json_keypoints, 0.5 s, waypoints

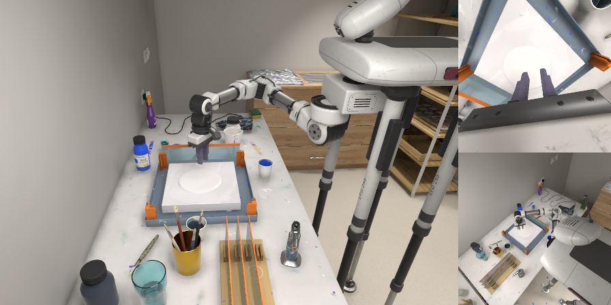R 688 -51 197, 0 -1 -100, 62 79 0, 24. Base. Camera 675 951 797, -8 -87 -50, -100 8 1
{"arm": {"points": [687.9, -50.8, 317.1, 674.8, -68.7, 197.1, 701.7, -34.2, 197.0]}, "base": [0.0, 0.0, 0.000]}

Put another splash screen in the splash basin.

{"arm": {"points": [628.7, 127.6, 331.7, 608.2, 119.5, 211.8, 648.7, 136.0, 211.7]}}
